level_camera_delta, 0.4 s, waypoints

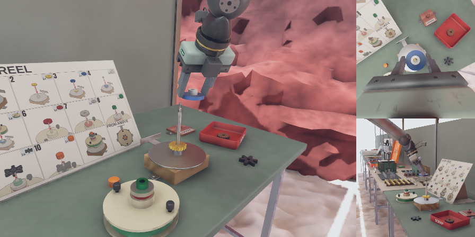R 43 117 553, -18 87 46, 93 0 37, 54. Camera 333, 2 32 95, 100 -6 0

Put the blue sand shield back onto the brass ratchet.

R471503504500496500490
